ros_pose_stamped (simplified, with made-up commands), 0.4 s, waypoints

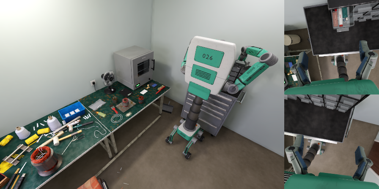R 460 -180 642, 26 1 -97, 6 -100 0, 116. L 503 96 643, 31 4 -95, 15 -99 0, 116. Base. Camera -1432 -455 1351, 54 58 -61, 73 -68 -1
right_pose: {position: {x: 0.4599, y: -0.1801, z: 0.6424}, orientation: {x: -0.991, y: -0.031, z: -0.130, w: 0.002}}
right_gripper: {position: 0.1160}
left_pose: {position: {x: 0.5030, y: 0.0964, z: 0.6429}, orientation: {x: -0.985, y: -0.075, z: -0.156, w: 0.010}}
left_gripper: {position: 0.1157}
base: {forward: 0.0000, left: 0.0000, turn_left: 0.000}

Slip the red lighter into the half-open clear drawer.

finished: true
